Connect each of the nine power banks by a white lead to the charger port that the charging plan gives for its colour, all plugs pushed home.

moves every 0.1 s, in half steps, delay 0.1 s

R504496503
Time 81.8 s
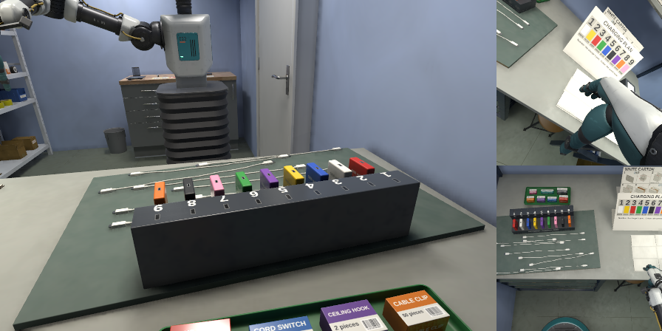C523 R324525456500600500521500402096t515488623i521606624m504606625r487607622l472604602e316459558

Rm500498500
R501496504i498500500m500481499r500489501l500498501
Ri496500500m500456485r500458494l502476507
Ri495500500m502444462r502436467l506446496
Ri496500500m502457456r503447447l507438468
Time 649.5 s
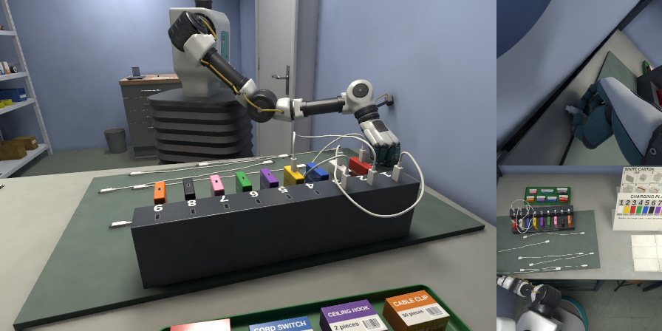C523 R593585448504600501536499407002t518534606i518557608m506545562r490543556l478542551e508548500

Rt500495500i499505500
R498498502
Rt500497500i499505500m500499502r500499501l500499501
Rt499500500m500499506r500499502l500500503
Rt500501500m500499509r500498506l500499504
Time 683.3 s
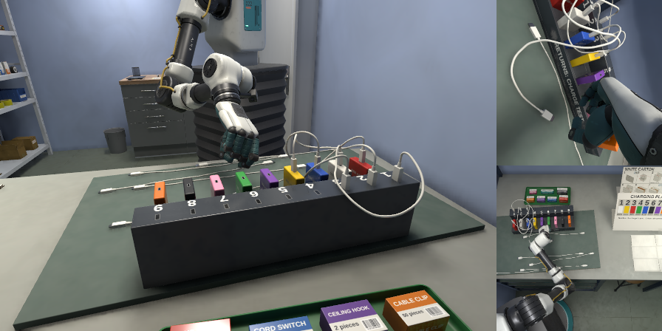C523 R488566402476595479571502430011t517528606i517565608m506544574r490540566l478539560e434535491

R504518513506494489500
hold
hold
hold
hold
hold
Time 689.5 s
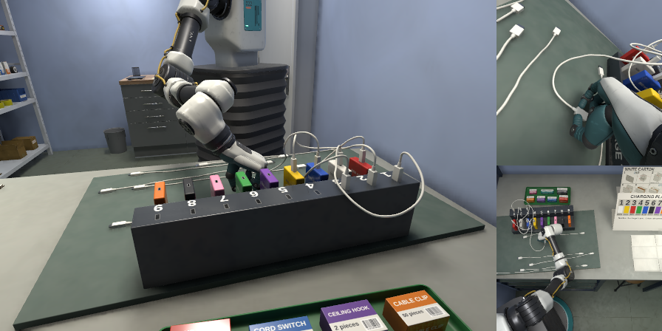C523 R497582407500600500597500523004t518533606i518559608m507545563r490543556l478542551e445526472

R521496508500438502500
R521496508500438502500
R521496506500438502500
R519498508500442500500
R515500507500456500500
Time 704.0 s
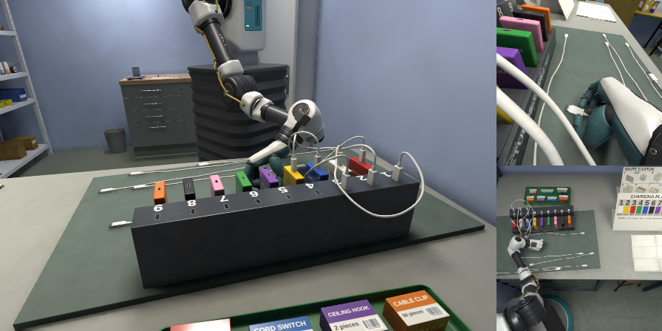C523 R503584407495589454400498507004t517533606i518560608m507544567r491540559l479539554e489535495

hold
R502496502
R502492502m500501498r500501499l500501499
R500488502
R500482502
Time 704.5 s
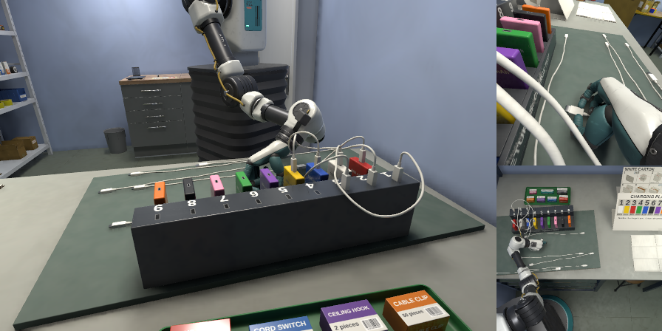C523 R503584407495589454400498507004t517533606i519560608m507545563r490541557l479540552e489535495

R499480504t502507497r500501499l500501499
hold
hold
R500496502r500502499
hold
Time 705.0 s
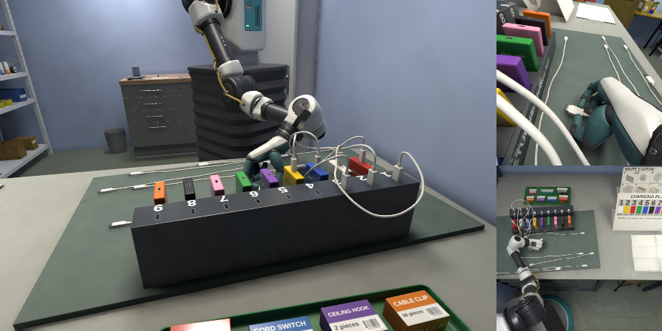C523 R503582407495589454400498507004t518533606i519559608m507545563r490543556l478541551e488535495

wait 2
Rt501510495i501490494
Rt502517490i503484489m500500501r499499501l500500501
Rt503523485i504479484
Rt503524485
Ri505478484m500500499r500501499
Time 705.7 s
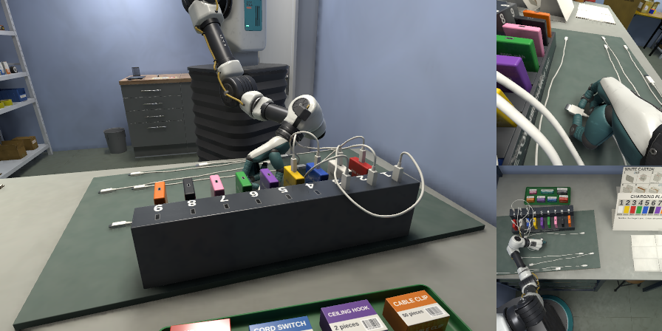C523 R503582407495589454400498507004t519533606i518559608m507545564r490542557l478541551e488535495

Rt502521488i504480487l500500499
Rt501517491i503484490m500501497r500501498l500501498
R502500502t500512494i502488493r500501498
R502508502m500500499r500500499
R502514502m500500501l501500500
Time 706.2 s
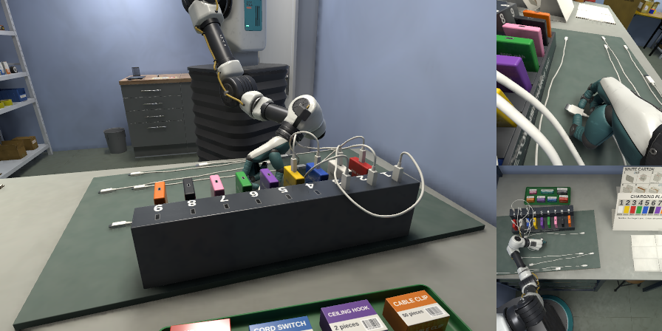C523 R503582407495589454400498507004t518533607i518559608m507546561r490544555l478542550e489535495

R500512502
R500506502498500500500t500506497i501494497
Rt501500500i500499500m500500499l499500500
Rt500498500i500502500
Rt500496501i499505500
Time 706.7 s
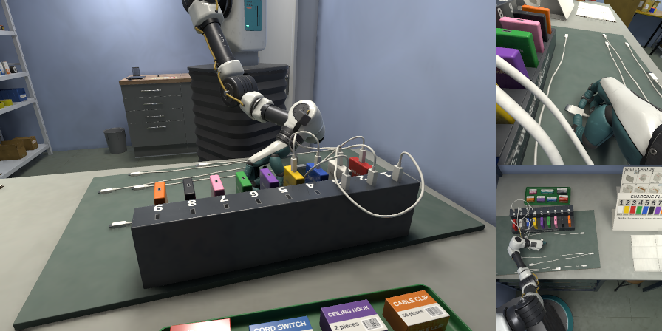C523 R503584407495588453400498507005t518532607i518560609m507546562r490543555l477542550e489535495

Rt500496501
Rm500500501l501500500
Rt500497500i500502500
Rt499498500i500501500
Rt499498500
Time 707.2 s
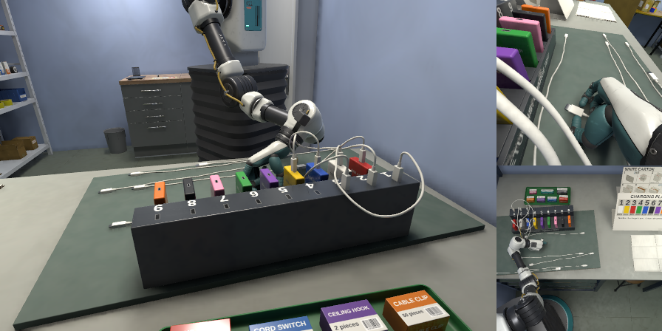C523 R503585407496588453400499507011t519529607i517564608m507546562r490543555l477542550e489535495

hold
hold
R502496502
hold
hold
Rt499499500
hold
hold
Rt499499501
hold
R499496504
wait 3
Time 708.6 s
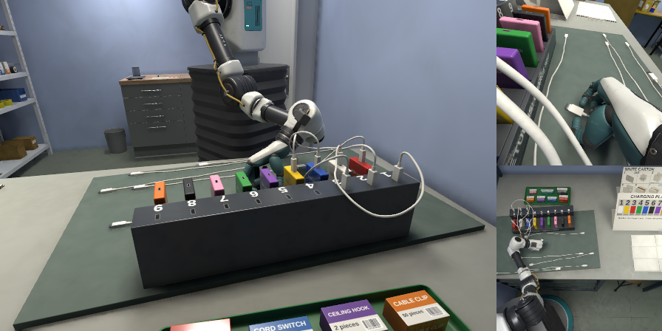C523 R503584407496588453400498507012t518528607i518565608m507546562r490543555l477542550e489535495

R500496502t500501500
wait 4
Rt500505499i501494499m500498512r500497511l502497510
hold
hold
Rt500501500i499500500
Rt500500499i500498499
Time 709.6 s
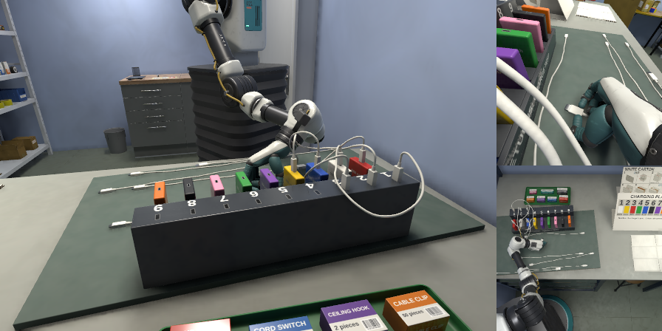C523 R503584407495588453400498507005t517532607i518561608m507543574r490540566l479539560e489535495

Rt501503497i501495497m500500497r500500497l500500497
Rt501506496i502492496
Rt501506497i501494497m500500497
Rt500507498i501492497m500500497r500500497l501500498
Rm500500497l501501498
Rm500500497r500500497l501501498
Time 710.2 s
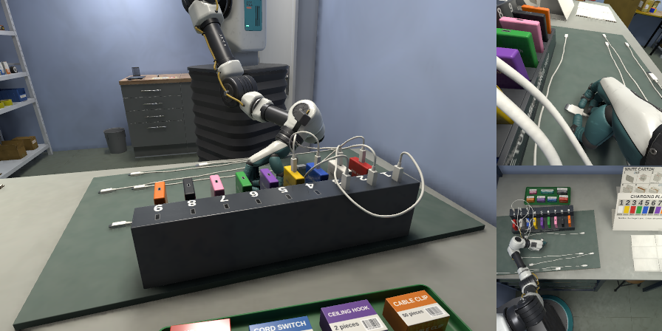C523 R503584407495588453400498507004t518533606i518559608m507544570r490540562l479539556e489535495

Rt500507496m500500497r500501497l500500498
hold
Rm500500497r500501497l500500498
hold
hold
R502492502m500501498r500501499l500501499
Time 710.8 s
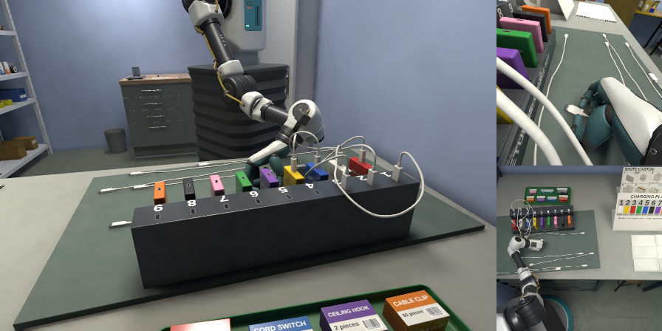C523 R503584407495588453400498507004t518533606i518559608m507544565r490541557l479540553e489535495

R502488502
R500482502
R500480502m500501499r499501499l500501499
hold
R500492502
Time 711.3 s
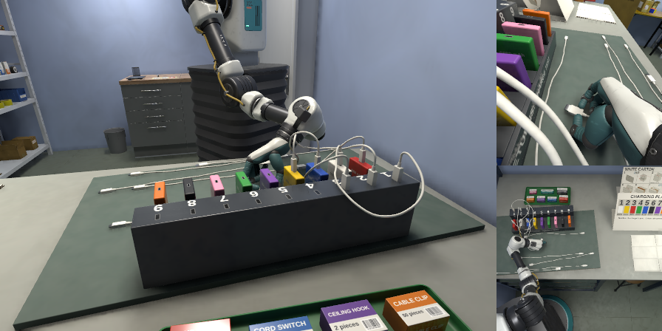C523 R503582407496588453400498507004t518533606i518559608m507545563r490542556l478541551e488535495

hold
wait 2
Rt500509495i502490494m500500501
Rt502516491i504483489m500499502r500500501l501500501
Rt502522486i505478484m500499501
Rr500501500
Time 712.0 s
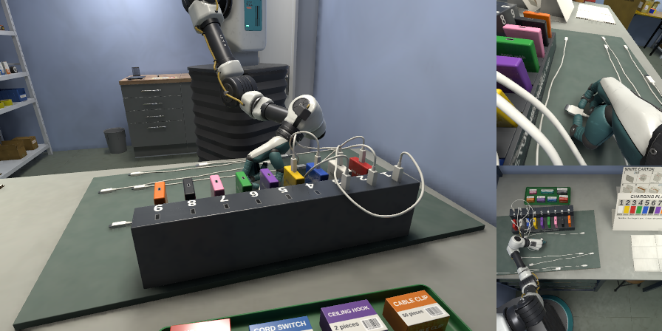C523 R503581407495588453400498507004t518533607i518559608m507545564r490542557l478542552e488535495

Rt502524485i505477483m500500499l500500499
hold
Rt503524484
hold
hold
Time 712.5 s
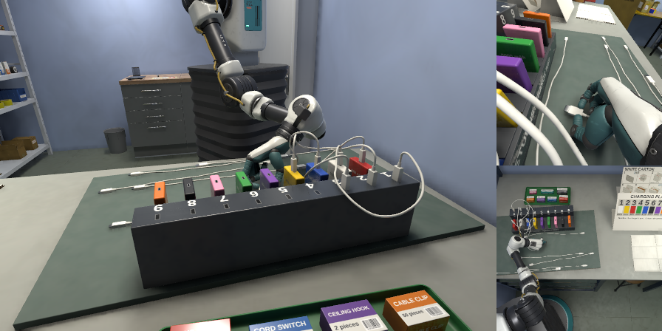C523 R503581407495588453400498507004t517533607i519559608m507545563r490543556l478542551e488535495

R500474502500498502500
R496456501502494502500
R483452495507482507500
R467462490512470512500
R458468486515462517500
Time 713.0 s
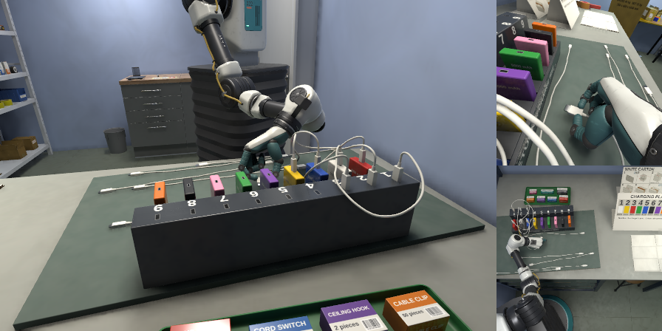C523 R500574406497590457400494495004t518533607i519559608m507545563r490543556l478542551e485537496

R456468486516460521500
R457468488516458523500
R461466493514458525500
R464468495512464525500
R472472497510470520500
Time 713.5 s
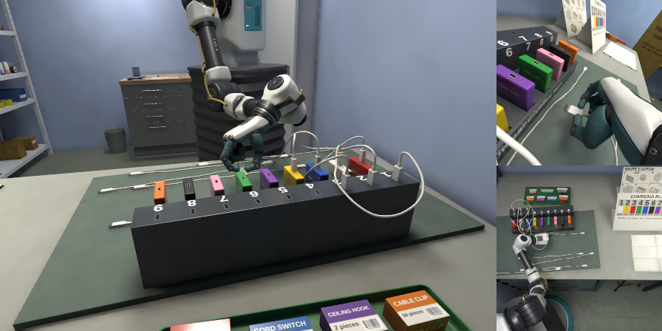C523 R489567403492594467411478460004t518533607i519559608m507545563r490543556l478542551e474540496

R478476498507476516500
R486480501506482513500
R491488502
hold
hold
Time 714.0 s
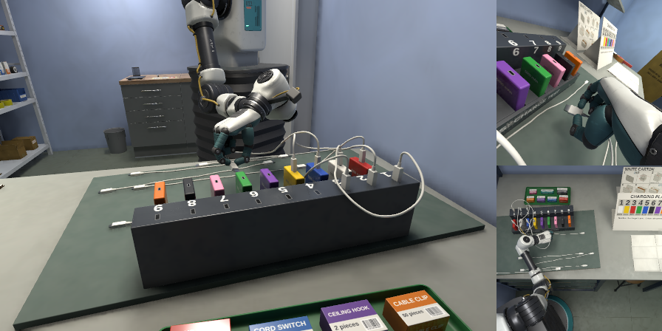C523 R486564403487595470419473448004t518533607i519559608m507545563r490543556l478542551e470541497

hold
R500498502
R496496501 B500500502
R489496502500502500500 B500500504
R485496503 B500500506
R481498503500504500500 B500500508
R477498502500504500500 B500501510
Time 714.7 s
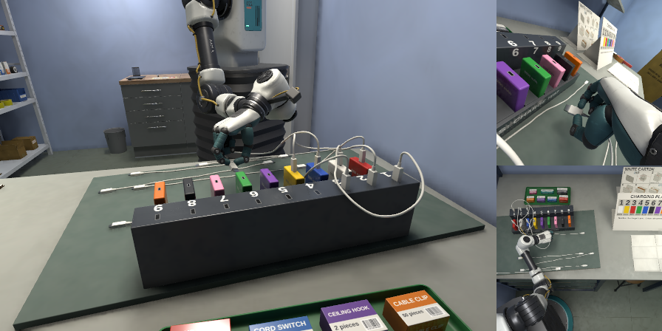C523 R486564403487595470419473447004t518533607i519559608m507545563r490543556l478542551e468541496

R471496503500506500500 B500501512
R467496504500506500500 B500501513
R465496504500508500500 B500500515
R459496502500508500500 B500500517
R455498502500508500500 B500501518
